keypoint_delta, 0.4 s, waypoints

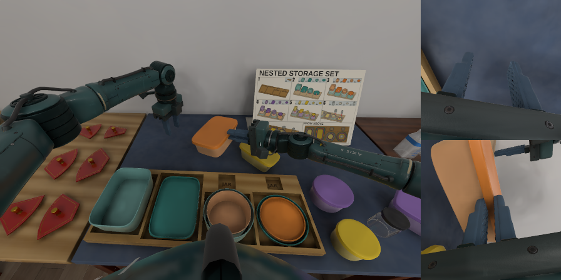R 72 383 436, -83 24 50, -21 -97 12, 10. L -144 410 506, 0 100 0, 44 0 90, 44. Base. Head 3 43. Camera 517, 0 68 73, 100 0 0

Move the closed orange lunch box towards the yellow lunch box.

R421538516489489484493508481 L500500500500500500500500500 B500500500 E499500
